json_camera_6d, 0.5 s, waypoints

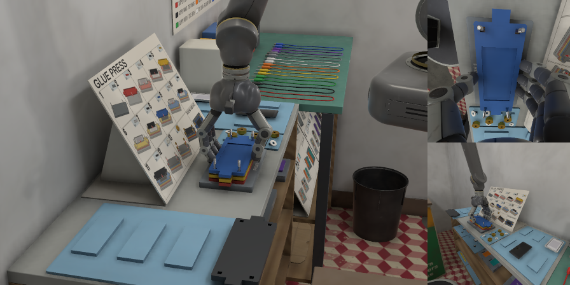R 47 18 1395, -1 92 40, -97 -10 21, 76, tips 0 -52 176, 30 47 178, 0 47 178, -30 47 178. Base. Camera 616, -1 -92 -39
{"arm": {"position": [0.047, 0.018, 1.395], "rotation": [-0.231, 0.386, -0.893, -0.973, -0.099, 0.209], "gripper": 0.076, "thumb": [0.000, -0.052, 0.176], "index": [0.030, 0.047, 0.178], "middle": [0.000, 0.047, 0.178], "ring": [-0.030, 0.047, 0.178]}, "base": [0.000, 0.000, 0.000]}

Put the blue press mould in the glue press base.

{"arm": {"position": [0.054, -0.023, 1.376], "rotation": [-0.231, 0.385, -0.894, -0.973, -0.089, 0.213], "gripper": 0.088, "thumb": [0.000, -0.057, 0.176], "index": [0.030, 0.055, 0.178], "middle": [0.000, 0.055, 0.178], "ring": [-0.030, 0.055, 0.178]}, "base": [0.000, 0.000, 0.000]}
